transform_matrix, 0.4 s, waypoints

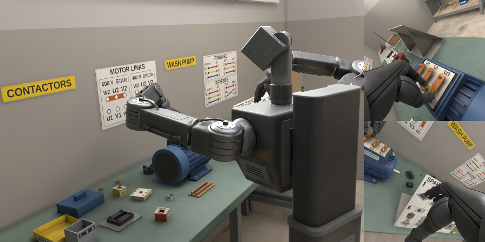R 382 -266 302, 0 0 -100, 100 0 0, 81, tips 13 -10 103, 18 89 104, 3 90 105, -11 90 102, -24 88 86. L 580 53 200, -1 1 -100, -5 100 1, 5, tips 15 -27 104, 13 -52 106, 6 -37 53, -8 -34 48, -18 -35 43. Base. Camera -687 822 599, 82 -52 -23, -55 -84 -7
right matrix: 0.000 1.000 -0.002 0.382 1.000 0.000 0.000 -0.266 0.000 -0.002 -1.000 0.302; gripper: 0.081; thumb: 0.013 -0.010 0.103; index: 0.018 0.089 0.104; middle: 0.003 0.090 0.105; ring: -0.011 0.090 0.102; little: -0.024 0.088 0.086
left matrix: -0.999 -0.053 -0.005 0.580 -0.053 0.999 0.008 0.053 0.005 0.008 -1.000 0.200; gripper: 0.005; thumb: 0.015 -0.027 0.104; index: 0.013 -0.052 0.106; middle: 0.006 -0.037 0.053; ring: -0.008 -0.034 0.048; little: -0.018 -0.035 0.043
base: 0.000 0.000 0.000

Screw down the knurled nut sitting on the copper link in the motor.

right matrix: 0.000 1.000 -0.002 0.382 1.000 0.000 -0.001 -0.266 -0.001 -0.002 -1.000 0.302
left matrix: -0.980 0.199 -0.005 0.580 0.199 0.980 -0.003 0.052 0.005 -0.004 -1.000 0.200; gripper: 0.000; thumb: 0.013 -0.039 0.100; index: 0.016 -0.038 0.101; middle: 0.006 -0.038 0.052
